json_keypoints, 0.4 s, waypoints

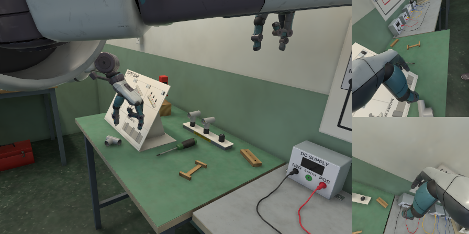R 650 -372 454, 0 0 -100, 82 -58 0, 52, tips 21 9 153, 22 107 155, 9 54 93. L 538 103 119, -9 7 -99, -28 96 9, 54, tips 21 -7 153, 21 -109 154, 9 -54 93. Base. Camera -121 -499 496, 81 46 -37, 51 -86 4
{"right": {"points": [650.6, -371.6, 574.0, 621.1, -351.0, 454.1, 679.7, -392.5, 454.0], "thumb": [21.1, 8.6, 153.4], "index": [21.7, 107.3, 154.9], "middle": [8.7, 54.2, 92.6]}, "left": {"points": [547.9, 94.7, 238.7, 527.4, 138.3, 122.7, 547.8, 67.6, 116.1], "thumb": [21.1, -7.5, 152.9], "index": [21.3, -109.2, 154.2], "middle": [8.9, -54.4, 92.9]}, "base": [0.0, 0.0, 0.000]}

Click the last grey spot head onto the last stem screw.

{"right": {"points": [651.0, -371.7, 573.9, 621.2, -351.0, 453.9, 680.1, -392.8, 453.8], "thumb": [21.0, 8.6, 153.4], "index": [21.2, 107.8, 155.0], "middle": [8.7, 54.2, 92.7]}, "left": {"points": [583.5, 184.9, 180.5, 536.4, 219.1, 69.2, 543.4, 145.3, 68.3], "thumb": [21.0, -7.9, 152.9], "index": [21.3, -109.4, 154.2], "middle": [8.9, -54.4, 93.0]}}
